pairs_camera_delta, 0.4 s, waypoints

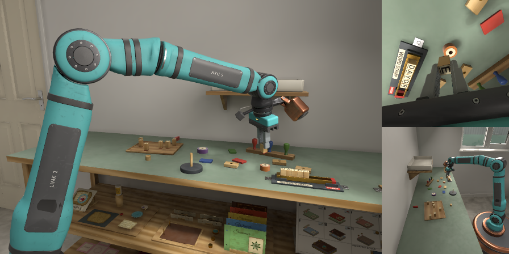R 273 63 900, 16 91 39, -37 -31 87, 19. Base. Camera 1163, -1 -98 -20

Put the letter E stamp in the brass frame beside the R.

position x=+144 y=+14 z=-84 rotation rx=-6.3 ry=+29.3 rz=+16.5 grip=-19 | base forward=+0 left=+0 turn_left=+0.0
